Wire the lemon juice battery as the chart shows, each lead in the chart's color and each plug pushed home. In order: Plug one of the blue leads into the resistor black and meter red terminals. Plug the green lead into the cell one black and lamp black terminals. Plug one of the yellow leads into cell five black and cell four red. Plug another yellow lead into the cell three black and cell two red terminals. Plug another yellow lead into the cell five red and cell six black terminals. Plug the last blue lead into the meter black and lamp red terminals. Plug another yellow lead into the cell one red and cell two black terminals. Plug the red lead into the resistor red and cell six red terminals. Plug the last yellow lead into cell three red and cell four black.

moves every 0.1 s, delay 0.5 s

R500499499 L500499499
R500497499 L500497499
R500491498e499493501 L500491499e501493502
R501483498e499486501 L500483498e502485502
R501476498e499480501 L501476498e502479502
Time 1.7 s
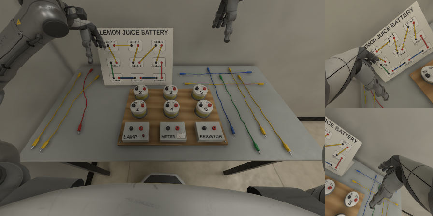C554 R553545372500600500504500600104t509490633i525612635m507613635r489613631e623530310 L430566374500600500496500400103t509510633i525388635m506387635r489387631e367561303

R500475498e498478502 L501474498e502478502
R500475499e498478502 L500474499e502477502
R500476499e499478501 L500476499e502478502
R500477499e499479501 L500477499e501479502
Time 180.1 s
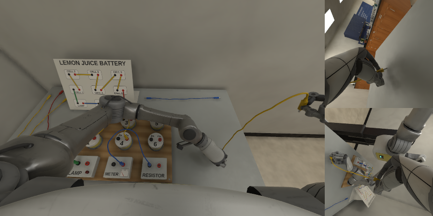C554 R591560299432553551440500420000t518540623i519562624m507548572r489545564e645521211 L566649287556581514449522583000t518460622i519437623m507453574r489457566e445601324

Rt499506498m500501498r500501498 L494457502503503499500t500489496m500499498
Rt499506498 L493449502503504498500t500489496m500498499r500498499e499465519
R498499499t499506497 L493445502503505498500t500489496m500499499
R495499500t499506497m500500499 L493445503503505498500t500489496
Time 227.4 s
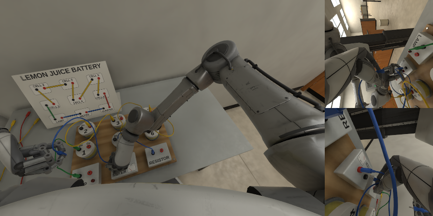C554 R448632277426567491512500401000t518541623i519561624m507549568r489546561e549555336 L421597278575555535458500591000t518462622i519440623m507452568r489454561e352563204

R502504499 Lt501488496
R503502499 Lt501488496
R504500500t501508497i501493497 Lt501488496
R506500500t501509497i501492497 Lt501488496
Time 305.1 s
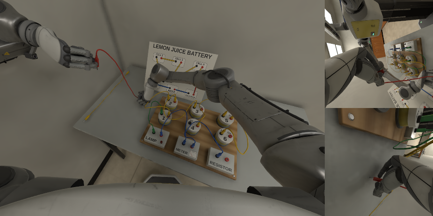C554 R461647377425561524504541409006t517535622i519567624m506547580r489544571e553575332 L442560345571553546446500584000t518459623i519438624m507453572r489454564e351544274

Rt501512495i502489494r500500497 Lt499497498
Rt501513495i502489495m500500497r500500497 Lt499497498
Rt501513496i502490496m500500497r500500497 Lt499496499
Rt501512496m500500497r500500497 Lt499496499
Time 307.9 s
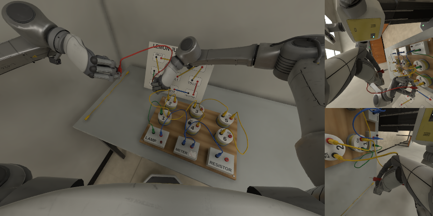C554 R490603360425558530485529405000t518539622i520561623m507548568r489547560e601546326 L465562334574555538456499590000t518459622i519439623m507451568r489453560e355549286

R547498471497503502500t501512495 L537503481500505501500t499489495i502510495
R546498471497503502500t501512495 L537503481500505501500t499488494i502511494
R546498471497504501500t501512495 L537503481500505501500t499487494i502512494
R546498472496504501500t501512496e526488454 L537503482500505501500t499487494
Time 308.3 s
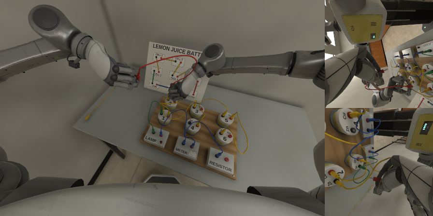C554 R510602348425558532478524405000t518539622i520561623m507548568r489547560e622544313 L482564326576557532463498593000t518459623i519439623m507451568r489453560e362551298

R546497472496503502500t501513496e522486453 L536502482500505501500t499487494
R544497473497503502500t501513495e518486454 L534502482500505501500t499487494
R528498481498502501500t501513495 L522501488500504500500t499487494
Rt501513495 L507500495t499487494
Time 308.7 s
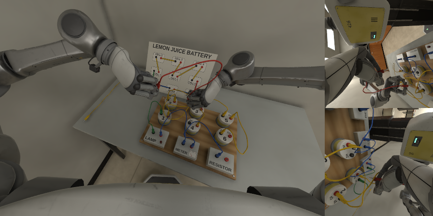C554 R530601336425557534472519406000t518539622i520561623m507548568r489547560e638543294 L498565318577558525470498595000t518459622i519439623m507451568r489453560e374553312

R498500499t501513495 L498500499t499489495i502510495
Rt501513495 Lt498493497i501506497
Rt501513495 Lt498494498i501505498
Rt501513495 Lt498494498
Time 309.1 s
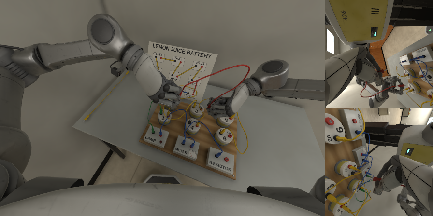C554 R550600324426556536466514407000t518539622i520561623m507548568r489547560e648537272 L513567311578560519477498597000t518459622i519439623m507451568r489453560e388551325

Rt501513495 Lt498494498
Rt501513495 Lt498494497
Rt501513495 Lt498494497
Rt501513495 Lt498494497
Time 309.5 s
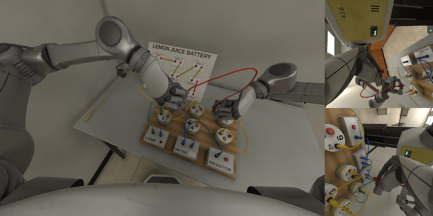C554 R552600323426557536466513407000t518539622i520561623m507548568r489547560e649536270 L515567310578560518479498598000t518459622i519439623m507451568r489453560e391552326

Rt501513495 Lt498494498
Rt501513495 L498499498t498494498
Rt501513495 Lt498494498
R509499493499501500500t501513495 L507500495500501500500t498494497
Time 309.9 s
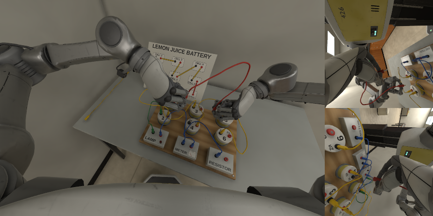C554 R552600323426556536466513407000t518539622i520561623m507548568r489547560e649536270 L516567310578560518479498598000t518459623i519439624m507451568r489453560e391552326

R528498482498503501500t501513495 L522502488500503501500t498494497
R542497473498504502500t501513495 L534503482500504501500t498494497
R547496470498504502500t501513495 L539503480500505501500t498493497
R546497470497504502500t501513495 L538502481500505501500t498492497i501507497
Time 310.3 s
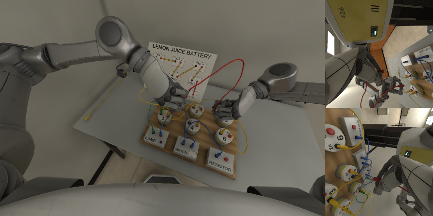C554 R552600323426557536466513407000t518539622i520561623m507548568r489547560e649536270 L515567310578560518479498598000t518459623i519439624m507451568r489453560e391552326

R545497471496503502500t501513495 L535503482500505501500t499490496i502508496
R544497472497503501500t501513495 L534503482500505501500t499489495i502509495
R544497472497504501500t501513495 L535503482500505501500t499488495i502510495
R544497472497504502500t501513495 L534507482500506501500t499487494i501511494
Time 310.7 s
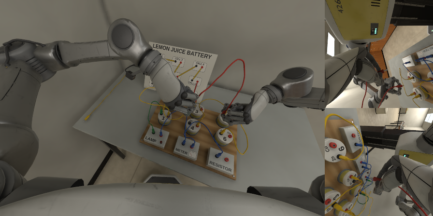C554 R563599316426556537462511408000t518539622i520561623m507548568r489547560e652532257 L524568305578560515483498598000t518459622i519439624m507451568r489453560e401551331

R542497472497503502500t501513495 L532515484500506501500t499487494
R535497477497502501500t501513495 L528526486500506501500t499487494
R524498484498502500500t501513495 L524536488500506501500t499487494
R512499492499501500500t501513495 L521543490500506501500t499487494
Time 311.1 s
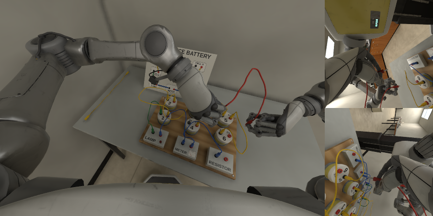C554 R582598305427556539457506410000t518539622i520561623m507548568r489547560e651522240 L540570298578562509490498600000t518459622i520439623m507451568r489453560e419549339

R504499496t501513495 L521545491500506501500t499487494
Rt501513495 L521546490500506501500t499487494
Rt501513495 L522546489500506501500t499487494
Rt501513495 L521546489500506501500t499487494
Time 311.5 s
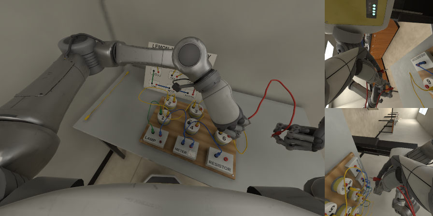C554 R600597294427555541452501412000t518539622i520561623m507548568r489547560e647515230 L554577291577564501499498600000t518459622i519439623m507451568r489453560e437552341

Rt501513495 L520545490500506501500t499487494
Rt501513495 L516542491500505501500t499487494
Rt501513495 L511537494500503501500t499487494
Rt501513495 L505533496501502501500t499487494
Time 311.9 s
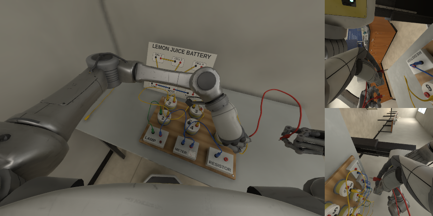C554 R604597292428556541451500413000t518539622i520561623m507548568r489547560e647514228 L564597287575565494509499600000t518459622i519439623m507451568r489453560e450566338

R498499499t501513495 L501528498t499487494
Rt501513495 L499522499t501487495i502512494
Rt501513495 L499514499t501491497i502508496
Rt501513495 L499508499t501494498i501505498
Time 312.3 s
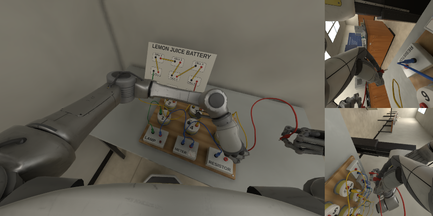C554 R604597292428556541451500413000t518539622i520561623m507548568r489547560e647514228 L573616283574566486518500598000t518459622i519439623m507451568r489453560e461580333

Rt501513495
Rt501513495
Rt501513495
Rt501513495
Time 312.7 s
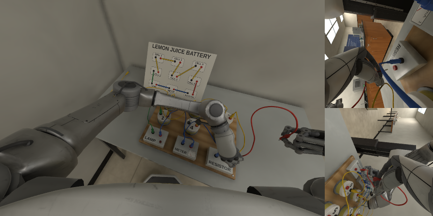C554 R604597292428556541451500413000t518539622i520561623m507548568r489547560e647514228 L575629282573567485520500598000t518459622i519439623m507451568r489453560e463587329

Rt501513495
Rt501513495
R497499499t501513495 L497499500
Rt501513495 L497499501
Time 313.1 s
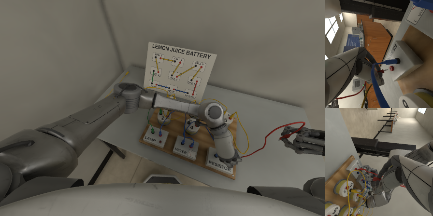C554 R604597292428556541451500413000t518539622i520561623m507548568r489547560e647514228 L575631282573567485520500598000t518459623i519439624m507451568r489453560e463588328

Rt501513495
Rt501513495
Rt501513495
Rt501513495
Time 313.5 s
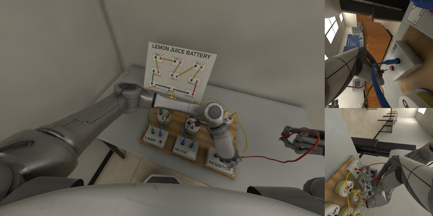C554 R604597292428556541451500413000t518539622i520561623m507548568r489547560e647514228 L575631282573567486520500598000t518459623i519439624m507451568r489453560e463588329

Rt501513495
Rt501513495
Rt501513495
Rt501513495
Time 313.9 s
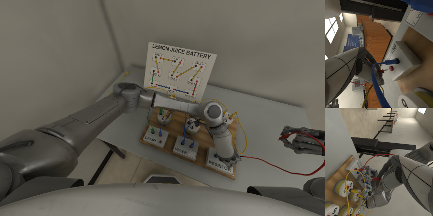C554 R603597292428556541451500413000t518539622i520561623m507548568r489547560e647514228 L574631283573567486520500598000t518459623i519439624m507451568r489453560e462588329

Rt501513495
Rt501513495
Rt501513495 L499501498
Rt501513495 L500503498
Rt501513495 L499505498
Rt501513495 L498504499
Rt501513495 L497504499
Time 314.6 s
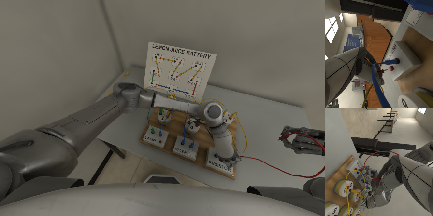C554 R603597292428556541451500413000t518539622i520561623m507548568r489547560e647514228 L574631283573567486520500598000t518459623i519439624m507451568r489453560e462588329

Rt501513495 L498504499
Rt501513495 L497502499
Rt501513495 L496500500
Rt501513495 L494500501t501492497i501507497
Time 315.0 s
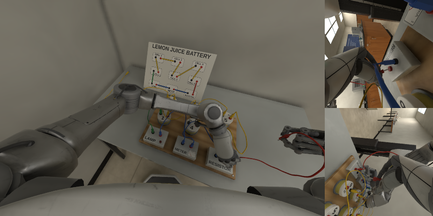C554 R603597292428556541451500413000t518539622i520561623m507548568r489547560e647514228 L574633282573567485520500598000t518459623i519439624m507451568r489453560e463589328

Rt501513495 L491500501t501491496i501508496
Rt501513495 L492502501t501489496i502510495
R498499499t501513495 L495504500t501488495i502511494
Rt501513495 L498504499t501486495i502512494
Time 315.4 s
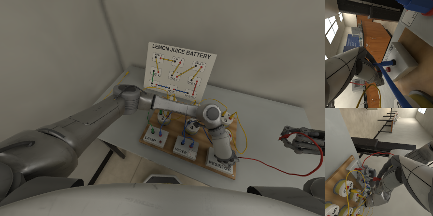C554 R603597292428556541451500413000t518539622i520561623m507548568r489547560e647514228 L574634282573567486520500598000t518459623i519439624m507451568r489453560e462590328

Rt501513495 L499505499t502486494i503513493
Rt501513495 Lt502486494
Rt501513495 Lt502486494
Rt501513495 Lt501486494
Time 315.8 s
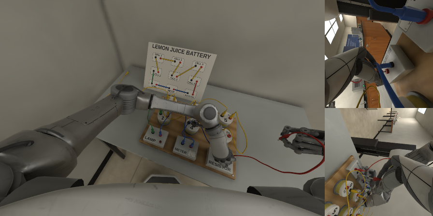C554 R603597292428556541451500413000t518539622i520561623m507548568r489547560e647514228 L571635283573567486520500598000t518460623i519438624m507451568r489453560e459590328

Rt501513495 Lt502486494
Rt501513495 L499501500t502486494
Rt501513495 Lt502486494
Rt501513495 Lt502486494
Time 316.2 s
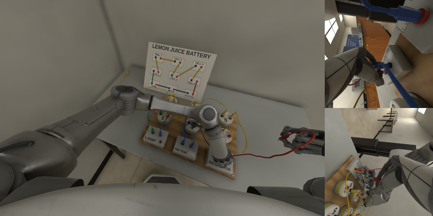C554 R603597292428556541451500413000t518539622i520561623m507548568r489547560e647514228 L571636283573567485520500598000t518459623i521438624m507451568r489453560e459591328

Rt501513495 Lt502486494
Rt501513495 Lt502486494
Rt501513495 Lt502486494
Rt501513495 Lt502486494
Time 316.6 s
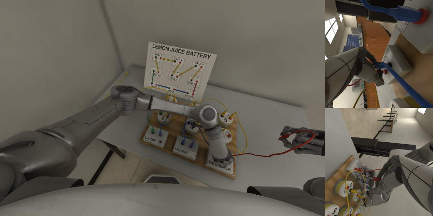C554 R603597292428556541451500413000t518539622i520561623m507548568r489547560e647514228 L571636283573567485520500598000t518459623i521438624m507451568r489453560e459591328

Rt501513495 L499500499t501488495i500512494m500500501r500501501
Rt501513495 L499499498t500496498i499505497m499501505r500502505
Rt501513495 Lt500503499i499498499m499502511r500503508
Rt501513495 Lt499505500i499495500r500501506
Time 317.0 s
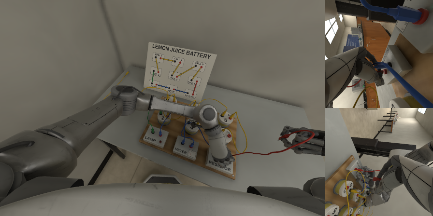C554 R603597292428556541451500413000t518539622i520561623m507548568r489547560e647514228 L571636283573567485520500598000t518459623i521438624m507451568r489453560e459591328

Rt501513495 L499495498t499506500i499494500m500500506r500501506
Rt501513495 L499489499t499505500i499497500m500500503r500500504
Rt501513495 L500485499m500500502
Rt501513495 L502485498t500501500r500500501
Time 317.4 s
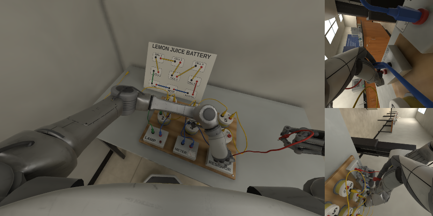C554 R603597292428556541451500413000t518539622i520561623m507548568r489547560e647514228 L571636283573567486520500598000t518460622i519438624m507452571r489455563e459591328

Rt501513495 L503489497
Rt501513495 L503494497t500496499i500504498m500499499r500500499
Rt501513495 L502498498t500499500i500502500m500499500r500500501
Rt501513495 Li500501500r500500501
